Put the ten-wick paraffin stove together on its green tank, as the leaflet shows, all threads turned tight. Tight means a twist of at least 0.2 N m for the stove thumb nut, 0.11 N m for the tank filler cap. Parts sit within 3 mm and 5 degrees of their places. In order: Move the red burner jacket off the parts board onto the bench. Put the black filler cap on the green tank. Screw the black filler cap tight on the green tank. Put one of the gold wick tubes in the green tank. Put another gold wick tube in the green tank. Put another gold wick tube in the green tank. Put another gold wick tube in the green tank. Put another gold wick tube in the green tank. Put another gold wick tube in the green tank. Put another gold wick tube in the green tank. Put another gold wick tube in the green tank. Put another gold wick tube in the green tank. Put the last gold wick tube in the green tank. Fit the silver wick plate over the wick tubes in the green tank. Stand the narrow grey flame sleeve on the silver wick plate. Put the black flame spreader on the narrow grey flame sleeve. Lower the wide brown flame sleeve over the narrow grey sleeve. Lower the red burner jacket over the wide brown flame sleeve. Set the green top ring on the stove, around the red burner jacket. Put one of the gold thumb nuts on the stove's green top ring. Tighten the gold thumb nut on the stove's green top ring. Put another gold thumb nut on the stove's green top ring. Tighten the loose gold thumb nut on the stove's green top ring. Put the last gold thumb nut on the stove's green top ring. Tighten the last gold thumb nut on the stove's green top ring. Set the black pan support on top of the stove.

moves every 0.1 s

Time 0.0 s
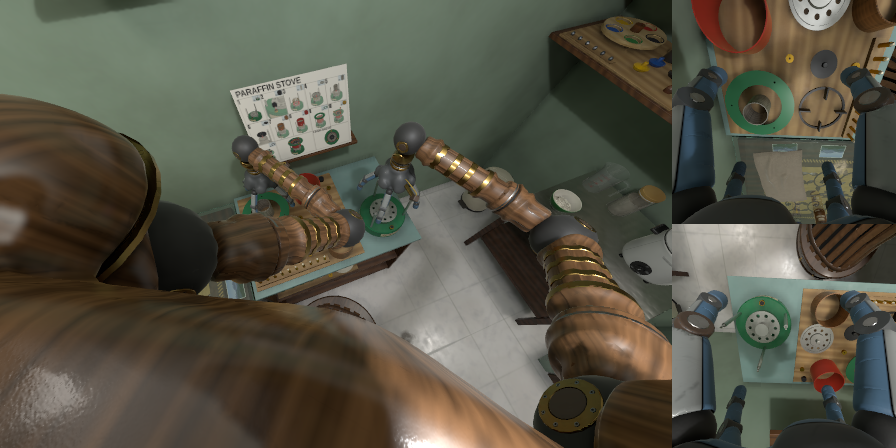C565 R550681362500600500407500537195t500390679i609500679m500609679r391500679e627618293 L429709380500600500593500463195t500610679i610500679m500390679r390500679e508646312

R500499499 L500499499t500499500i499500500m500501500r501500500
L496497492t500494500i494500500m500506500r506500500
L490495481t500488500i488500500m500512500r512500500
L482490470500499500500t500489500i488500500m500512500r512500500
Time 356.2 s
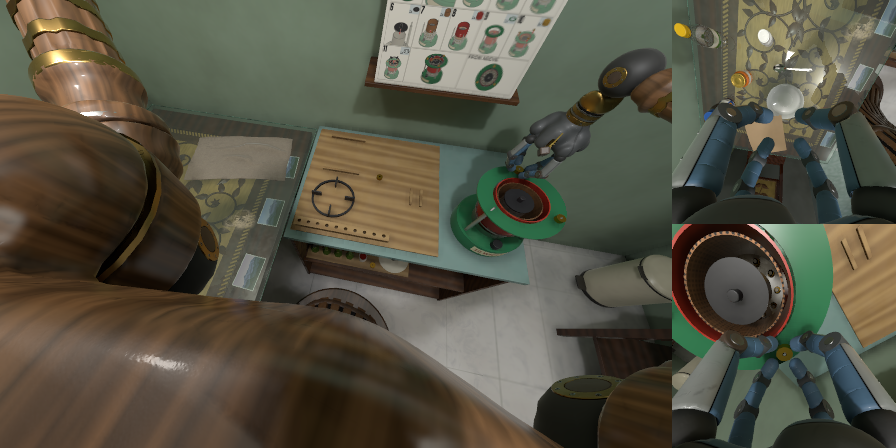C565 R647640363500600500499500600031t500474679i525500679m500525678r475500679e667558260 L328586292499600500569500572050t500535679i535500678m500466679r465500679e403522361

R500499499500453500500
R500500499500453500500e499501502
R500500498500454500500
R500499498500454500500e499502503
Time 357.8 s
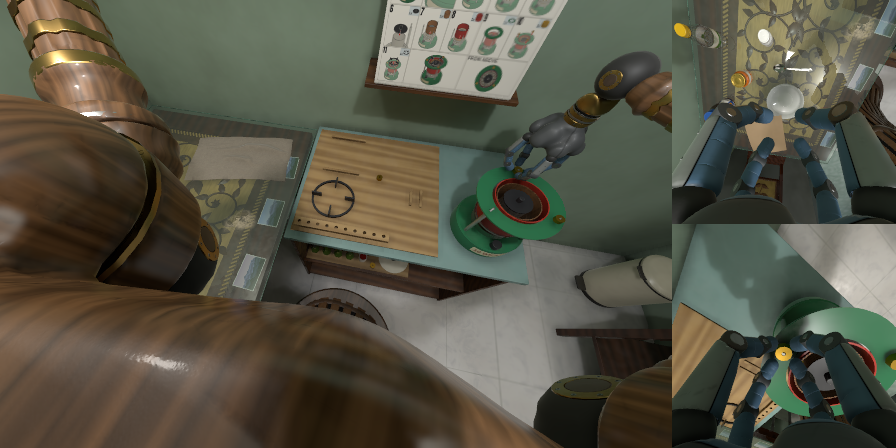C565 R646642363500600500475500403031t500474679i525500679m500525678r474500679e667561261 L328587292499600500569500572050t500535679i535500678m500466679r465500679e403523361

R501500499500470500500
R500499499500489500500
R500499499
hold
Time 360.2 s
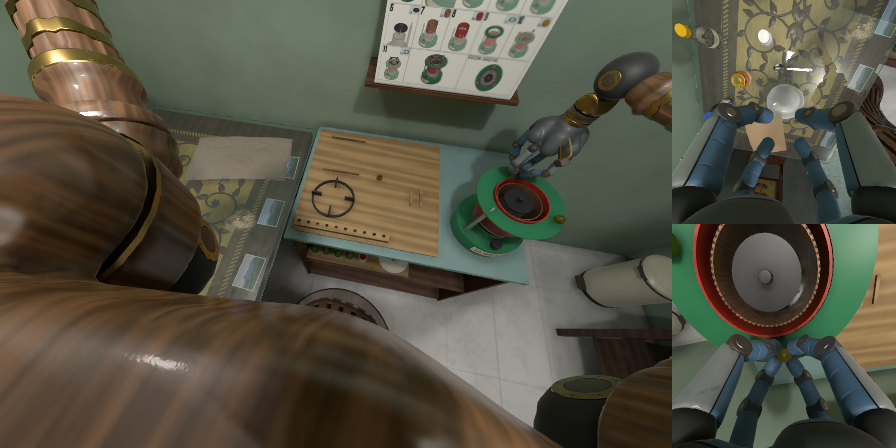C565 R646642363500600499463501593018t500481678i519501678m499519678r481500678e666560261 L327587292499600500569500572050t500535679i535500678m500466679r465500679e403522361

R500499498500547500500t500523485i467497477m502467477
R500499498500547500500e499499502
R500499498500546500500
R500499498500546500500e499501503
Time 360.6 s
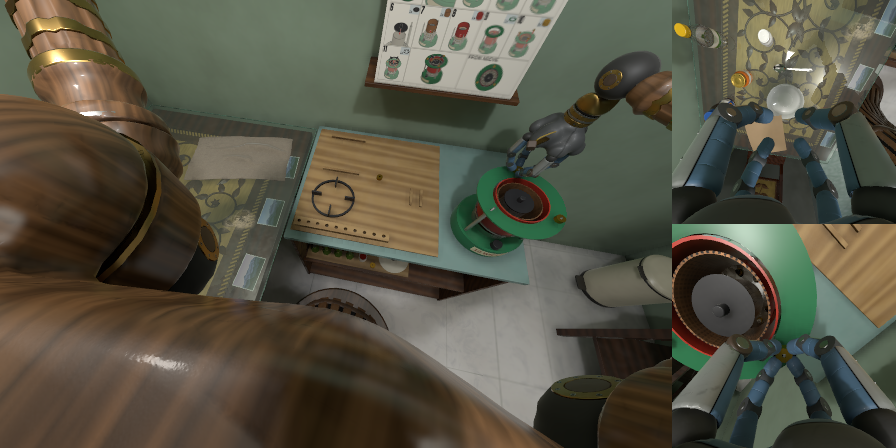C565 R647642363500600499541501591018t500481678i519500678m500519678r481501678e666560261 L327587292499600500569500572050t500535679i535500678m500466679r465500679e403522361

R500499498500547500500e499500503
R500499498500547500500e499498502
R500499498500547500500
R499499498500547500500e499500502
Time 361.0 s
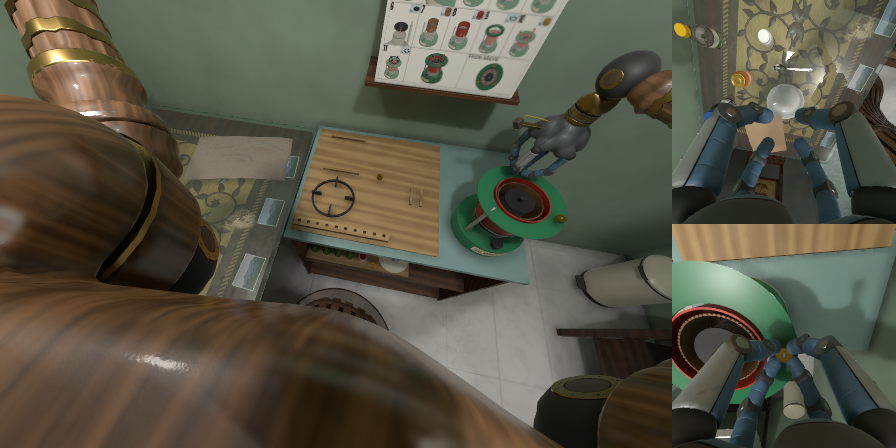C565 R647641363500600499591500541018t500481678i519500678m500519678r481501678e666559261 L327586292499600500569500572050t500535679i535500678m500466679r465500679e404522361

R500499498501547500500
R500499498501546500500e500498500
R500499498500546500500
R500499498500547500500e499500503
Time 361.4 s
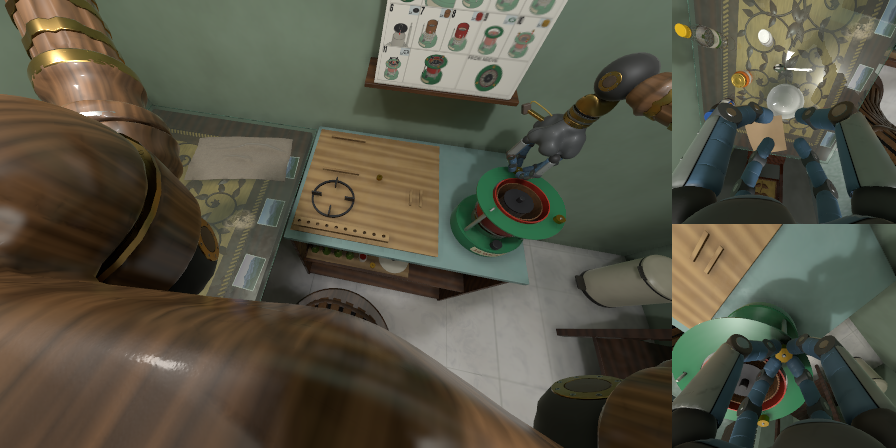C565 R647642363500600500596500471018t500481678i519500678m501519678r481501678e666559261 L327587292499600500569500572050t500535679i535500678m500466679r465500679e403522361

R500499498500547500500
R500499498500547500500e499498502
R500499498501547500500
R500499498501534500500
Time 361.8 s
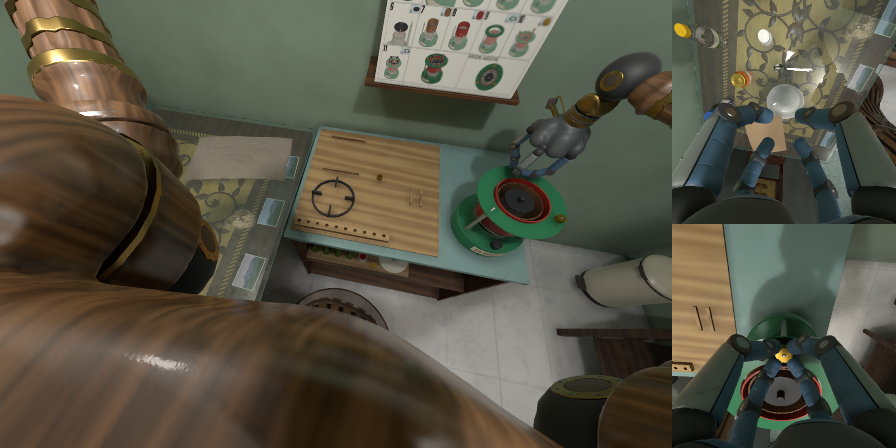C565 R647642363500600501555501416018t500481678i519500678m501519678r481501678e667558260 L327586292499600500569500572050t500535679i535500678m500466679r465500679e403522361

R500499498500515500500
hold
Ri467497478m500468478
Rt500522486i468497479m500469479r532499477
R500498498t500511494i484499491m500484491r517500490
R500496498t500499500i499500500m500499500r500500501
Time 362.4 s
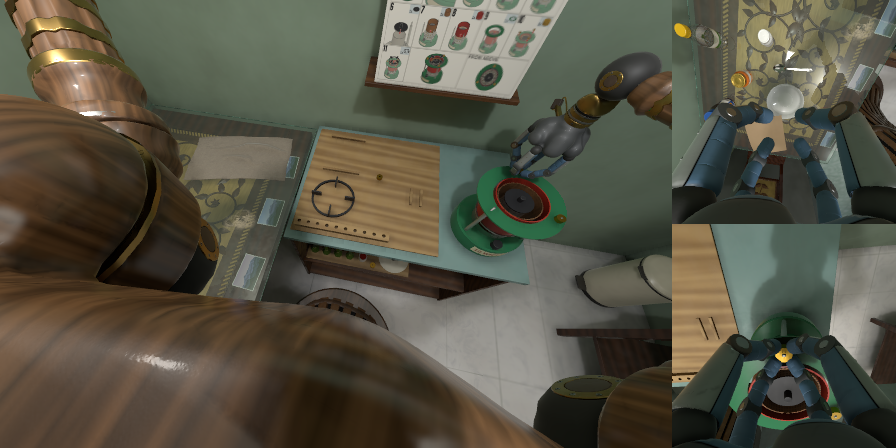C565 R646642363500600501549500413018t500481678i519500678m501519678r482500678e667558260 L327586292499600500569500572050t500535679i535500678m500466679r465500679e403522361

R500495499500487500500i501500500m500501500r499500500e499496502
R500496499500468501500t500499500m500502500r499500500e499497502
R500497499500456500500t500499499i501500499m500502499r499501499e499501503
R500499499500453500500t500497499i502500499m500503499r497501499
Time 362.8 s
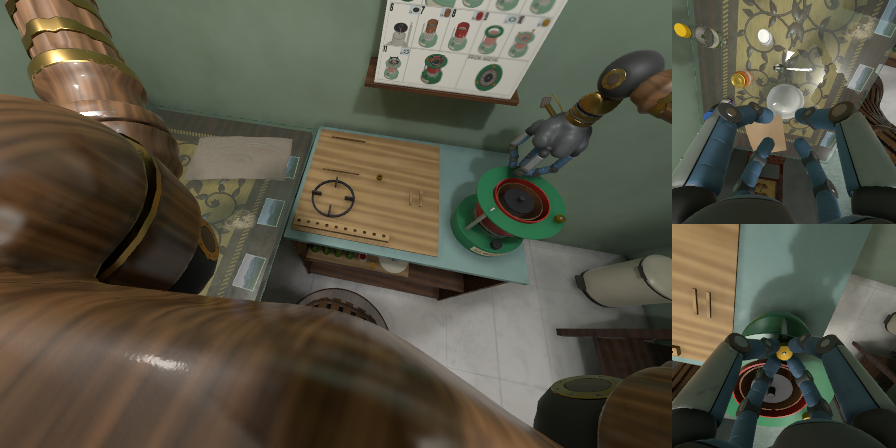C565 R647641363500600501580500440023t500478679i522500679m500521678r479500679e667557260 L328587292499600500569500572050t500535679i535500678m500466679r465500679e404522361

R500500499500453500500i503499499e499505503
R501500499500453500500t500498500r497500500
R500499499500453500500m500502501r497500501e499500502
R500499499500454500500t500499501m500502501r498499501
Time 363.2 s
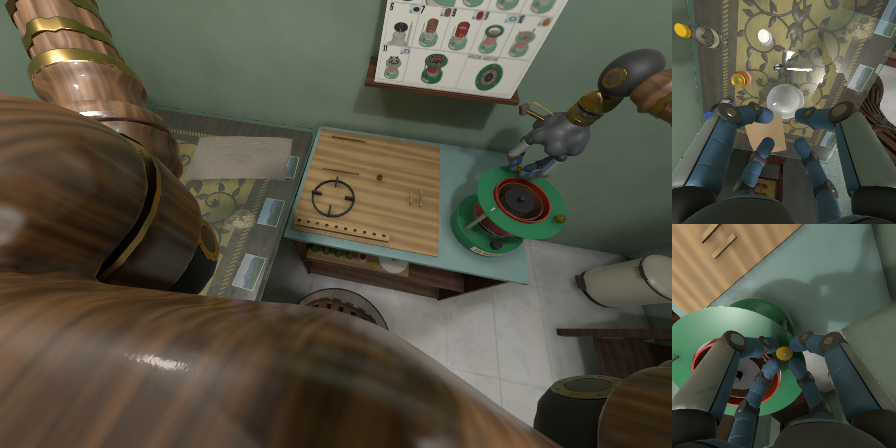C565 R646641363500600500600500498028t500476678i524500678m500523677r477501678e667558260 L328586292499600500569500572050t500535679i535500678m500466679r465500679e404522361

R500500499500454500500i501500501e499504503
R501500499500453500500
R500500498500453500500r499500500e499502503
R500500498500453500500
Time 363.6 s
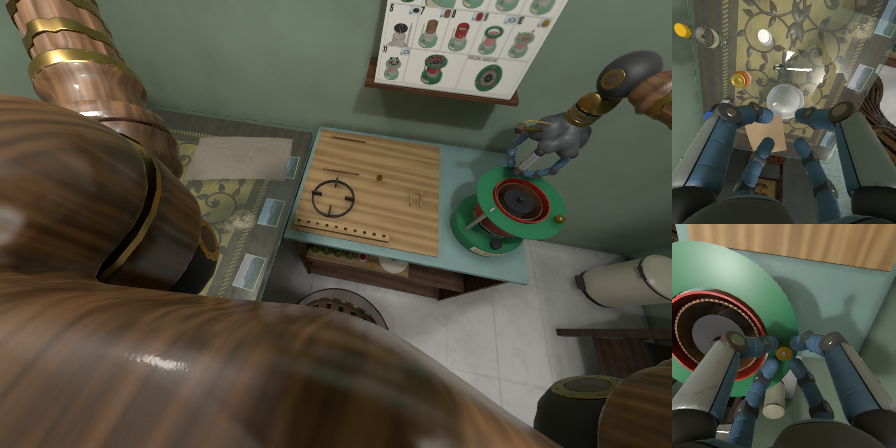C565 R646641363500600500570500571030t500475679i526500679m500525678r475500679e667560260 L328587292499600500569500572050t500535679i535500678m500466679r465500679e403522361

R500499499500453500500e498499505
R500500499499453500500m500501501
R500499499500453500500e499502503
R501498499500454500500t500499500
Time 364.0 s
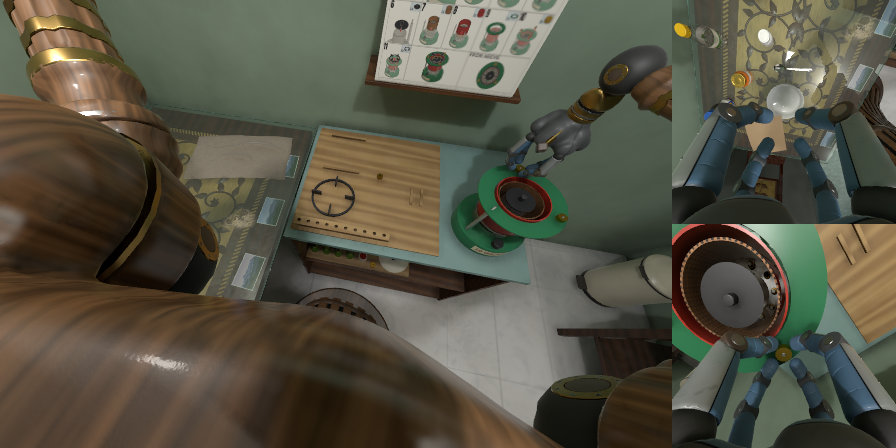C565 R646639363500600499514501599031t500475679i526500679m500525679r475500679e667558261 L328585292499600500569500572050t500535679i535500678m500466679r465500679e404521361

R501500498500454500500e499502503
R500501498500453500500
R500499499500453500500e499500502
R500499499500453500500
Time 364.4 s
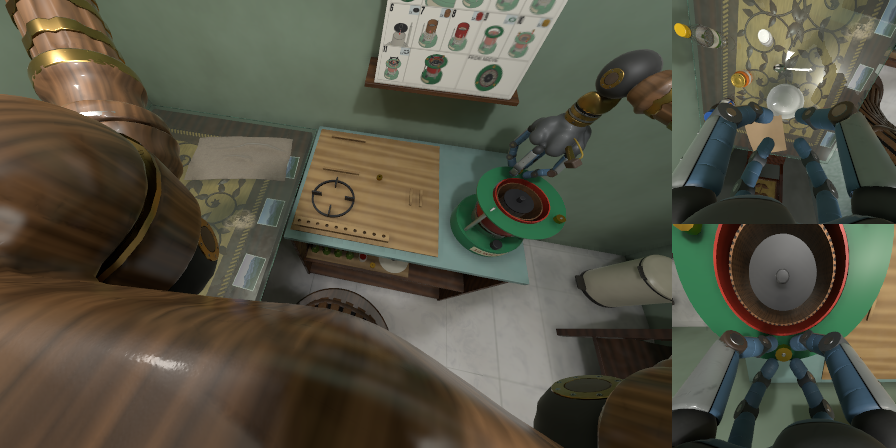C565 R646641363500600499439501579032t500474679i526500679m500526679r474500679e666560261 L328587292499600500569500572050t500535679i535500678m500466679r465500679e404522361

R500499499500453500500e499499502
R500500499500454500500
R500499499500454500500e499502503
R500499498500453500500
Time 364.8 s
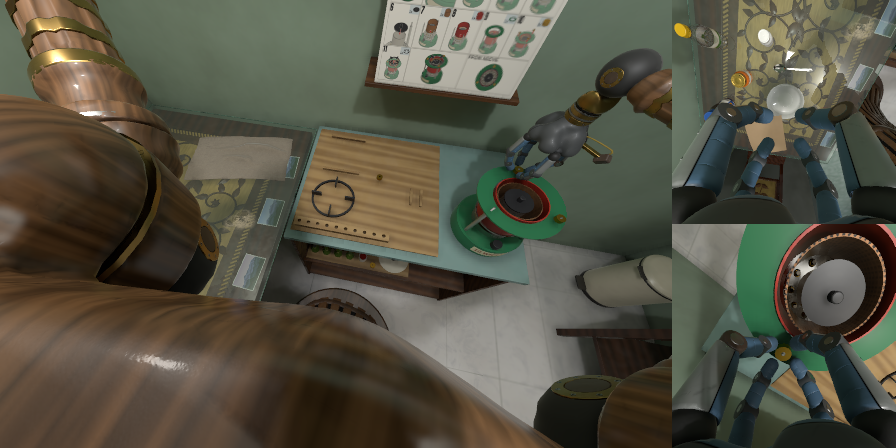C565 R646641363500600499402500519032t500474679i526500679m500526679r474500679e666560261 L328587292499600500569500572050t500535679i535500678m500466679r465500679e404522361

R501499499501453500500e500501500
R501500499501453500500
R500500498500453500500e499499501
R500501498500454500500
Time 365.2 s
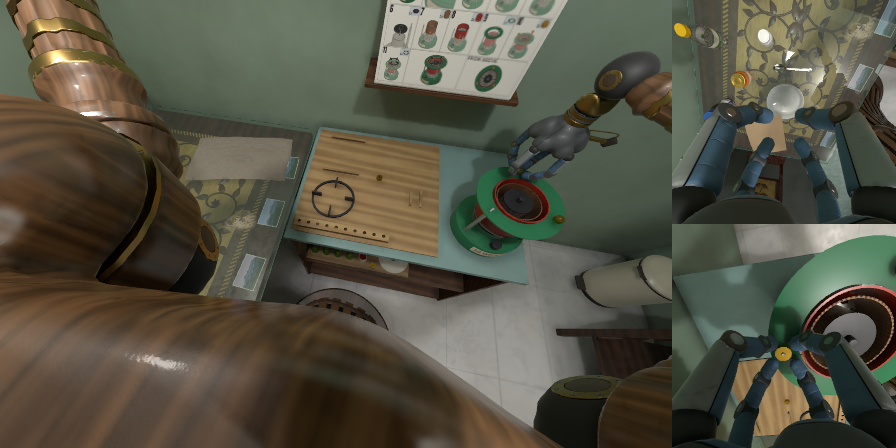C565 R646642363500600500414500449032t500474679i526500679m500526679r474500679e667561261 L328587292499600500569500572050t500535679i535500678m500466679r465500679e403522361

R500500499500454500500e499503503
R500500499500453500500e499502503
R501500499501453500500
R501501498501453500500e501503501
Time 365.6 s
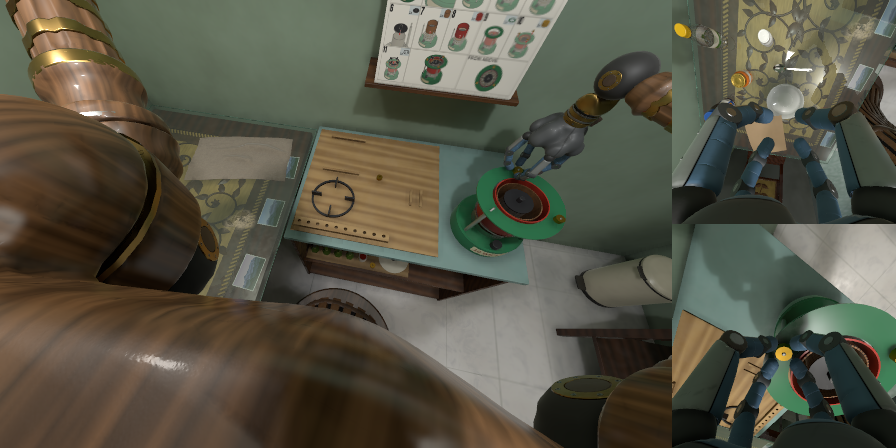C565 R646642363500600500469501405032t500474679i526500679m500526679r474500679e667562260 L328587292499600500569500572050t500535679i535500678m500466679r465500679e404522361

R500501498500462500500
R500500499500481500500m500501500
hold
hold
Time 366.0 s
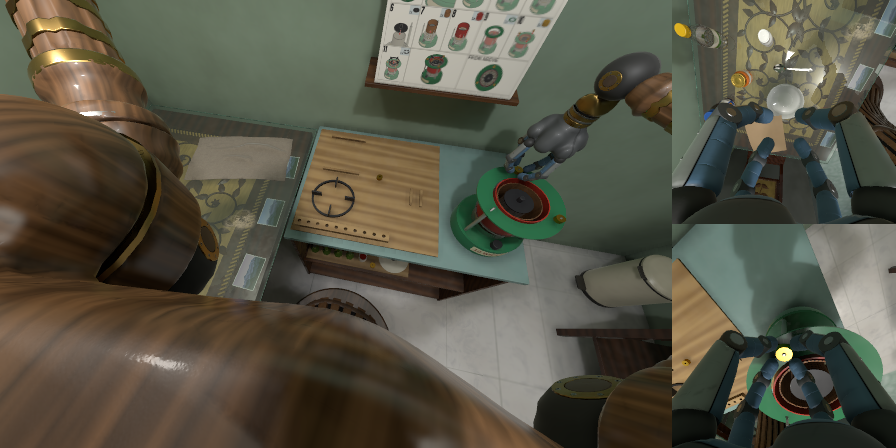C565 R646642363500600500503500400032t500474679i526500679m500525679r474500679e667562260 L328587292499600500569500572050t500535679i535500678m500466679r465500679e404522361

hold
Rt500505500i494500500m500496500r505500500
R501500498500504500500
R501500498500520500500t500505500i494500499m500495500r505500500e500499503
R500500499500537500500t500501500i494501499m500495500r505500500
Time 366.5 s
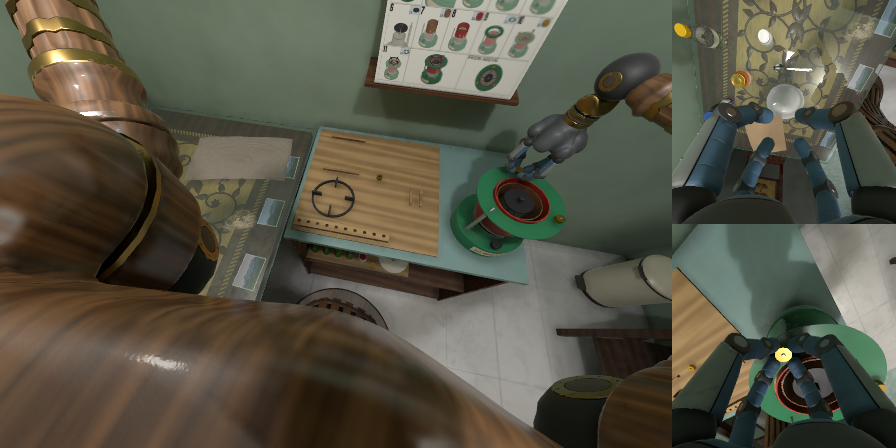C565 R647642363500600500497500400025t500478679i522499679m500522679r478500679e667562260 L328587292499600500569500572050t500535679i535500678m500466679r465500679e404522361

R500500499500544500500i499501499m500495500r501500499e500500503
R500500498500546500500t500503498i496501498m500497498r504499498
R500499498500546500500t500513493i482501490m500484490r517499490e500500503
R500499499500546500500t500522487i471500481m499473481r530499481e499499503
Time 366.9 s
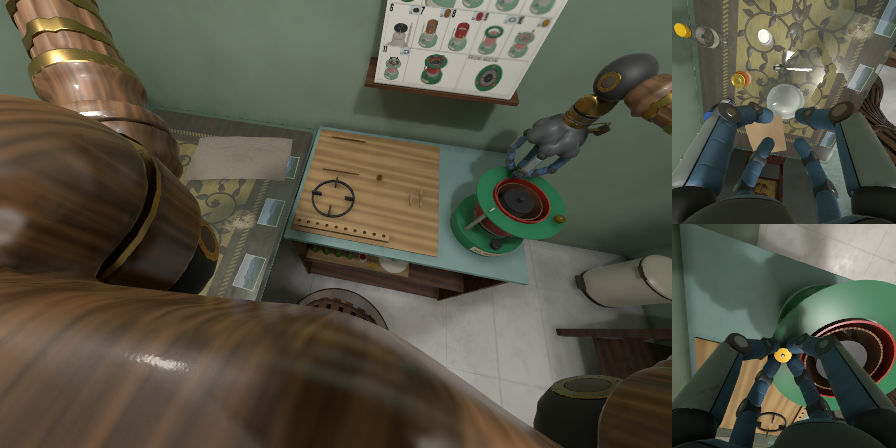C565 R646642362500600500429500430020t500479679i519500679m500519678r479500679e667562260 L328587292499600500569500572050t500535679i535500678m500466679r465500679e403522361

R500499499500546500500t500525484i466500476m499468477r535500475
R500498499500546500500t500524485m499469478r534499476e500500503
R500498499500546500500i467500478
R500498498500546500500e500499502
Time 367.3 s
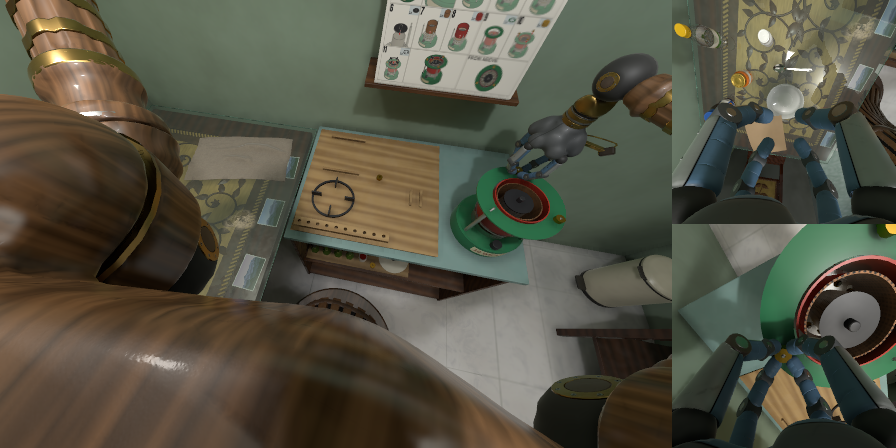C565 R646643363500600500400500493018t500480678i518500678m500518677r481501678e667562260 L327587292499600500569500572050t500535679i535500678m500466679r465500679e403522361

R501498498500546500500
R501498498500546500500e500499503
R501498498500546500500
R501498498500545500500e500499502
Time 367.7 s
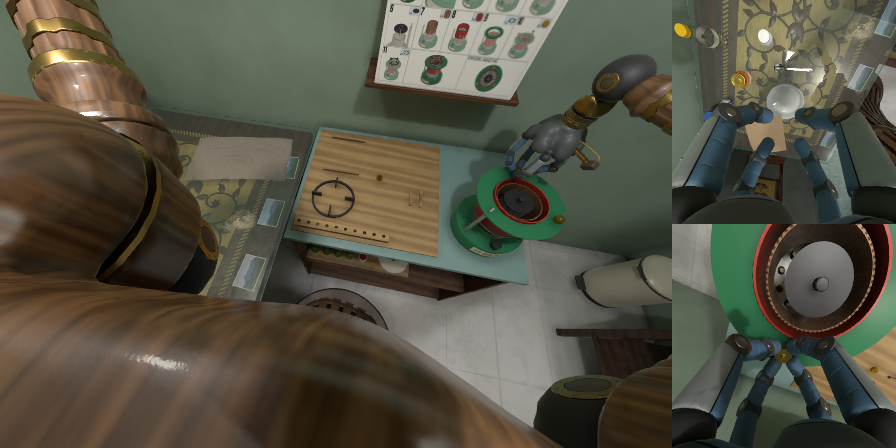C565 R646643362500600500420500560018t500481678i518500678m500518677r480501678e667562260 L327587292499600500569500572050t500535679i535500678m500466679r465500679e403522361

R501498498500545500500t500523486i468499478
R501498498500546500500e500499502
R501498498500546500500
R501498498500546500500e499499502 Le503501501
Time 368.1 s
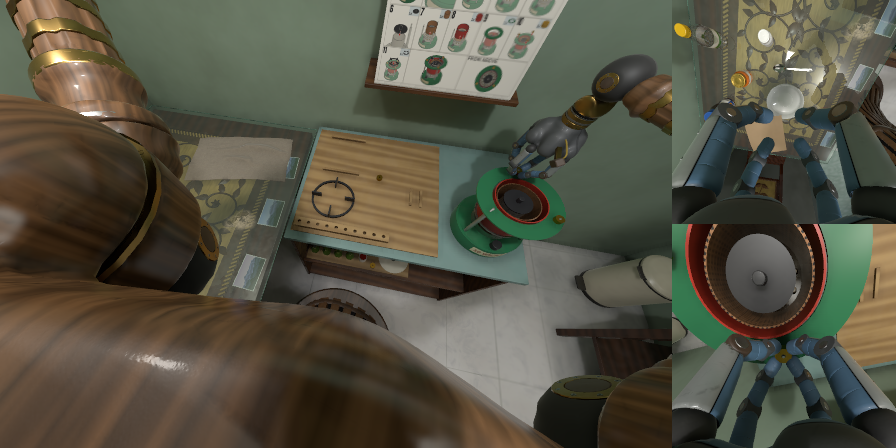C565 R646643363500600500477500597018t500481678i518500678m500518678r481501678e667562260 L327587292499600500569500572050t500535679i535500678m500466679r465500679e403522361

R500498497500546500500
R500498497500546500500e499500502
R501498497500546500500i467498477
R500498497500546500500e499499503
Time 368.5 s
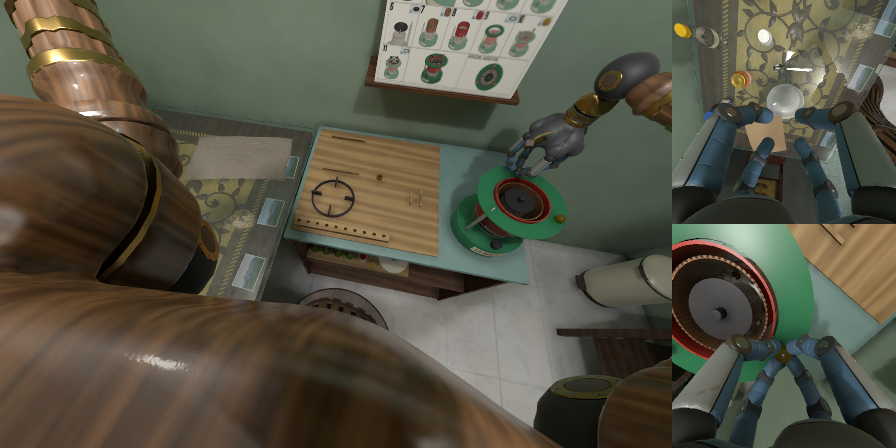C565 R646642363500600500546500589018t500481678i518500678m500519678r481501678e666561260 L327586292499600500569500572050t500535679i535500678m500466679r465500679e403522361

R500498497500546500500m498468478r534497477
R500498497500546500500e499500503
R500498497500545500500
R500498497500532500500e499497502
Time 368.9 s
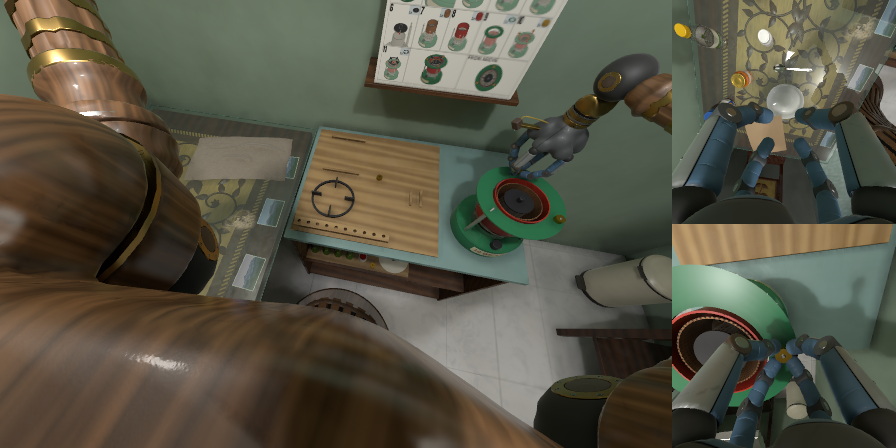C565 R646643363500600500592500538018t500481678i518500678m501518678r481501678e666561260 L327587292499600500569500572050t500535679i535500678m500466679r465500679e403522361

R500498497500513500500
hold
hold
R499498497500514500500
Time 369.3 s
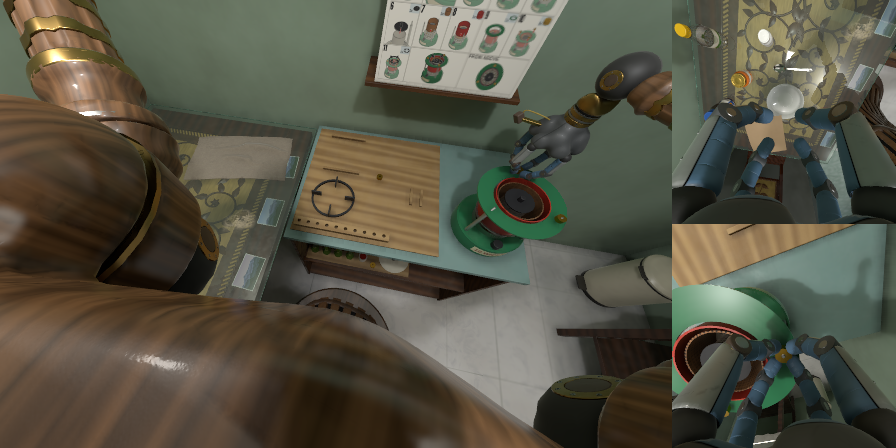C565 R647642363500600500596500527018t500481678i518499678m501518678r481501678e666559260 L327586292499600500569500572050t500535679i535500678m500466679r465500679e403521361

R499498497500526500500
R499498497500519500500m496468478
hold
hold
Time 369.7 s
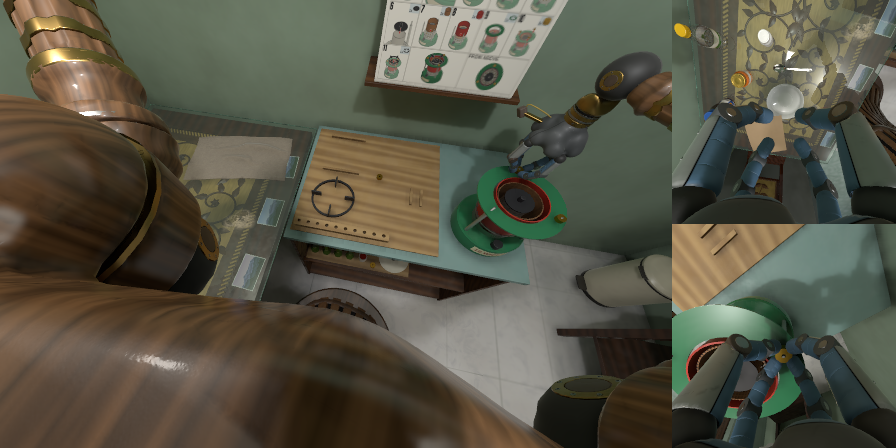C565 R646642363500600500600500502018t500481678i519499678m501518678r481501678e666560260 L327586292499600500569500572050t500535679i535500678m500466679r465500679e403521361

hold
R500498497500514500500
R500498497500527500500e499499503
R499498498499520500500
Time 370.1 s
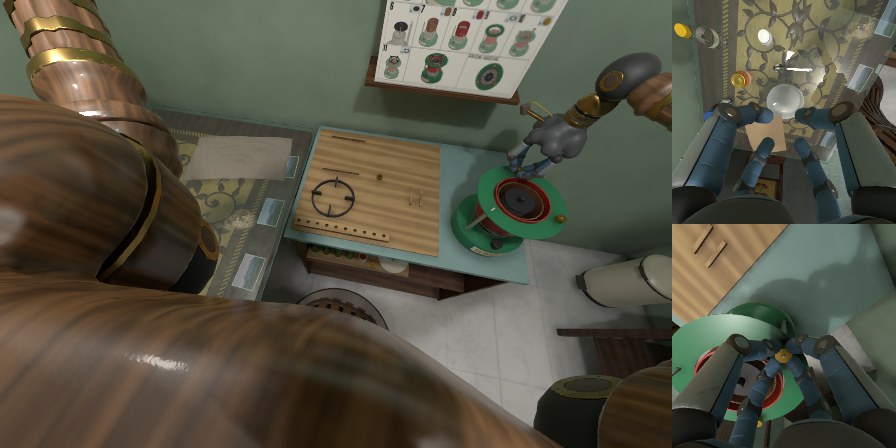C565 R647642362500600501598500482018t500480678i519498678m501518678r481502678e667560260 L327586292499600500569500572050t500535679i535500678m500466679r465500679e403522361

Ri467500477m495468478r533495477
hold
hold
R499498497500514500500
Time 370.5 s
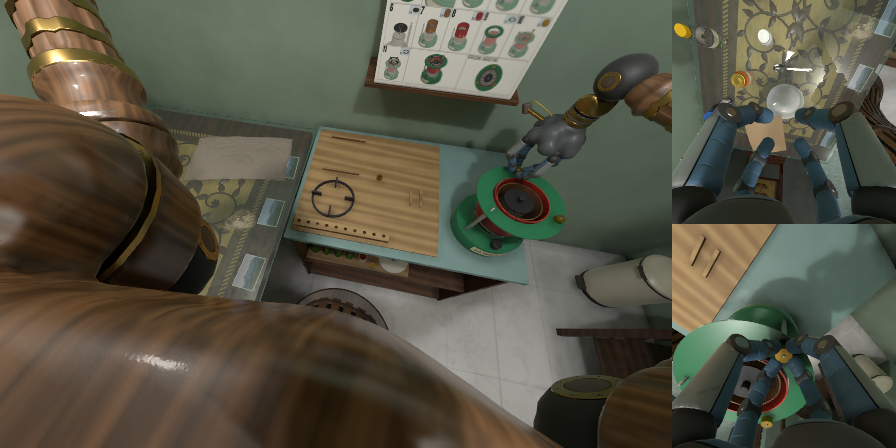C565 R647643363500600500597500476018t500480678i519498678m501518677r481502678e666560260 L327587292499600500569500572050t500535679i535500678m500466679r465500679e403522361

R499498497500527500500e499500503
R499498498500520500500
Ri466502477m493469478r533494477
hold
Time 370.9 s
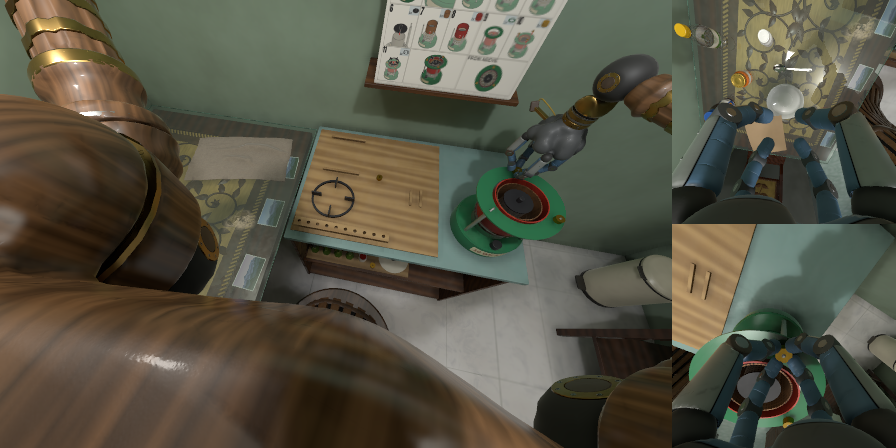C565 R646643363500600500588500452018t500480678i519497678m503518677r482502678e666560260 L327587292499600500569500572050t500535679i535500678m500466679r465500679e403522361

hold
R500498498500515500500i466504477m492469478r533492477
R499498498500527500500e499498502
R499498498500520500500
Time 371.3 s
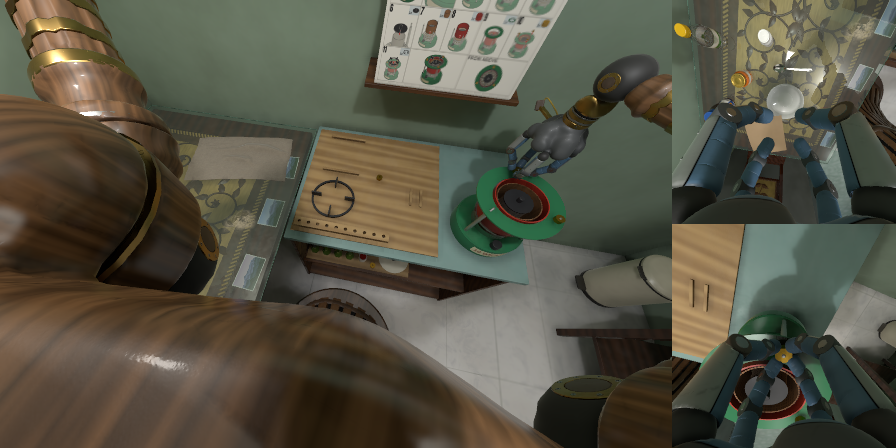C565 R647643363500600500576500435018t500480678i519497678m503518677r482503678e666560260 L327587292499600500569500572050t500535679i535500678m500466679r465500679e403522361

hold
Rt501524485i467506477m490469478r533490477
hold
R499498498500503500500
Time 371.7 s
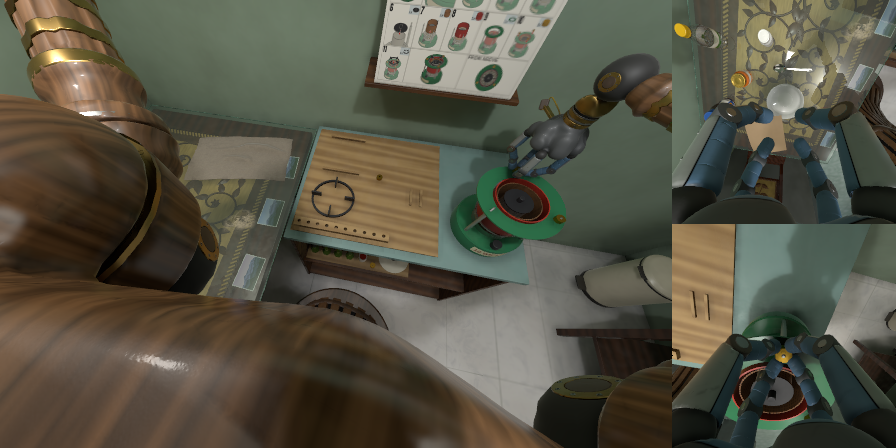C565 R646643363500600500572500431018t500480678i519497678m503518677r481503678e666559260 L327587292499600500569500572050t500535679i535500678m500466679r465500679e403522361

R499498498500515500500t501524485i467507477m489469478r533489476
R499498498500525500500
R499498498500519501500t501524485i467509477m487469478r533486477
hold
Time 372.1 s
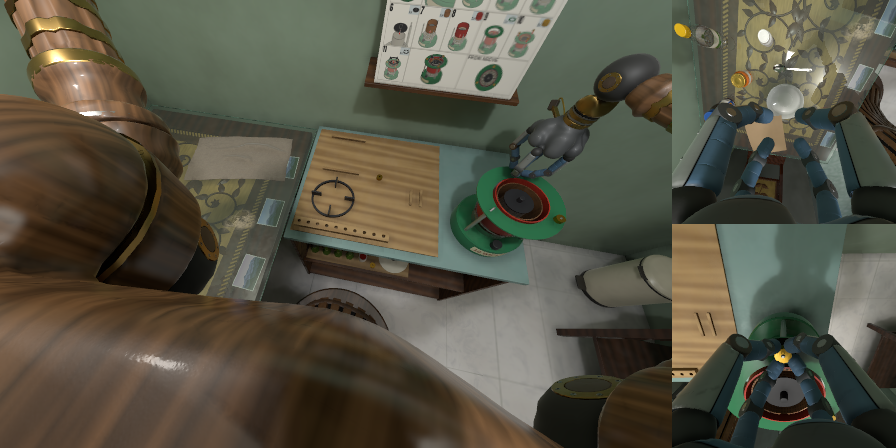C565 R647643362500600500554500416018t500480678i518496678m504518677r481506678e667560260 L327587292499600500569500572050t500535679i535500678m500466679r465500679e403522361

R499498498500502500500t501523486i468510478m486470479r533483477
Rt501524485i469508478m486471479r533483476
Rt501524485m485471479r533482476
Rt501524485m487471480
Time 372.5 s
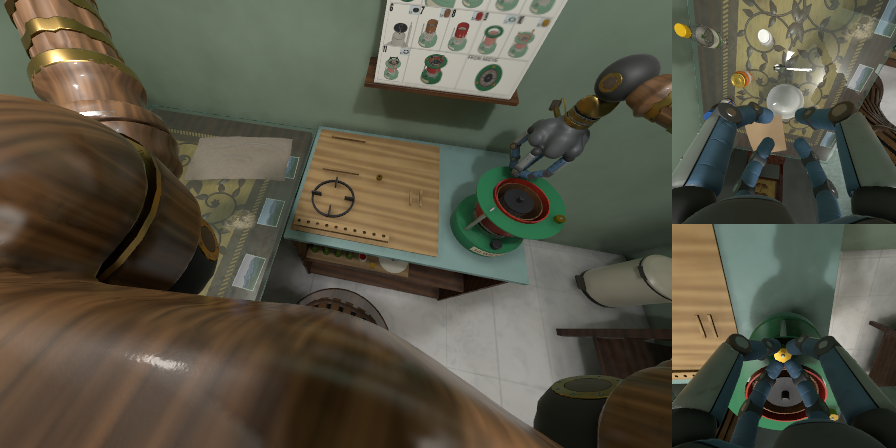C565 R647643362500600501552501414018t500480679i518500678m495517677r481504678e667560260 L327587292499600500569500572050t500535679i535500678m500466679r465500679e403522361

Rt501524485i468505478m496472481
hold
Rt501525485m498473482r533482476
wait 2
R498498499500502500500
R498498499500504500500t501525484m499474483r533481476e498498506
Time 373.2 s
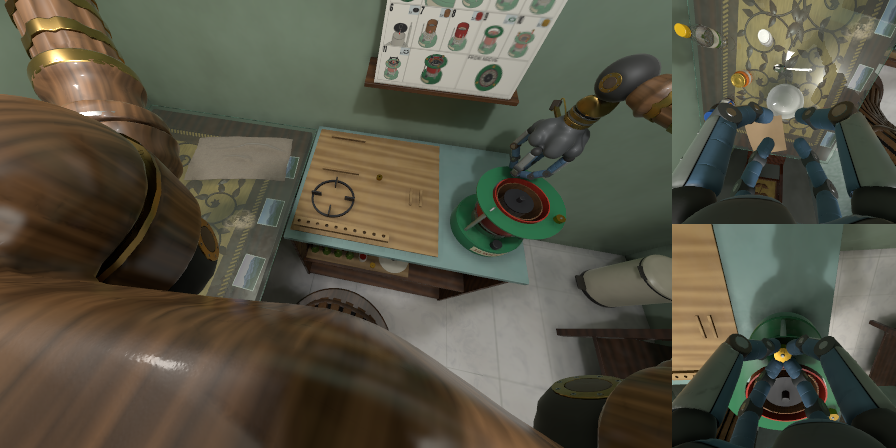C565 R647643362500600501551500414018t500479679i518501678m496517677r481504678e667560260 L327587292499600500569500572050t500535679i535500678m500466679r465500679e403522361

R498498499500504500500e498498506
R499498499500504500500e499499503
R499498499500504500500e498500504 Le502504502
R499499498499505500500t501525484i467502477m499470480r527503482e498499505
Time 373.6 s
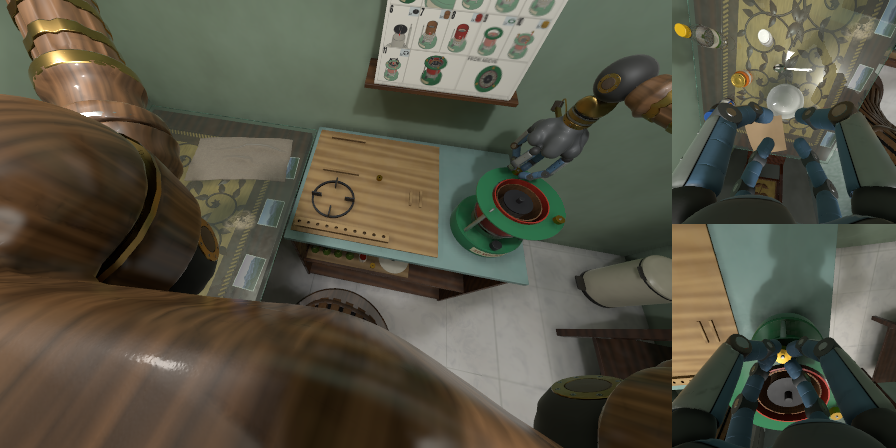C565 R647643363500600501546500411018t500481678i516502678m495519678r490483672e666560260 L327587292499600500569500572050t500535679i535500678m500466679r465500679e403523361

R497499497499504501500t500523485i470499478m501468477r523517484
R494501498e497486506
R490503498499502501500m501467477e491457514
R492503496499503500500t500521487i468499477r523514484e485439518
